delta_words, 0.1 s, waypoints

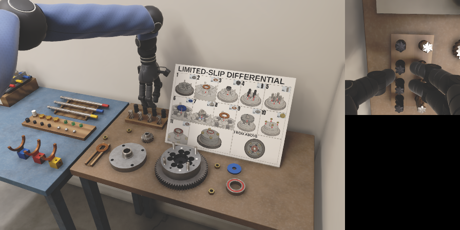R -117 635 1020, 0 100 0, -41 0 -91, 21, tips 0 -23 176, 15 20 178, -15 21 178. Base. Camera 1524, -3 57 82, 100 6 0

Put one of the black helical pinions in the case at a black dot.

R right 2 away 7 ccw 3 open 1t500500500i500500500m500500500 B500500500
